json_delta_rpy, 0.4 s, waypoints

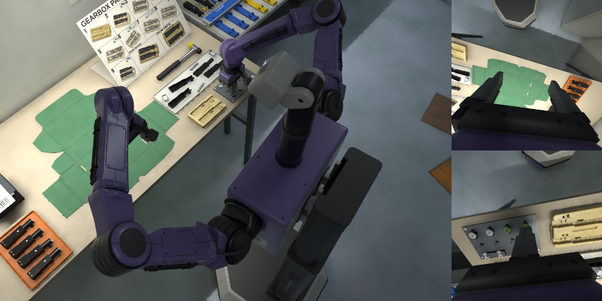R 442 -321 37, 0 0 -100, 11 99 0, 1. L 425 191 310, 0 0 -100, 0 100 0, 94. Base. Camera -108 499 1260, 29 -41 -86, -82 -57 0

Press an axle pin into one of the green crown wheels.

{"right": {"position": {"x": 0.1, "y": -0.1, "z": -0.1}, "rotation": {"roll": 0.1, "pitch": 0.3, "yaw": -0.1}, "grip": 0.11}, "left": {"position": {"x": 2.2, "y": -1.5, "z": -0.2}, "rotation": {"roll": 0.1, "pitch": 0.1, "yaw": 0.0}}}
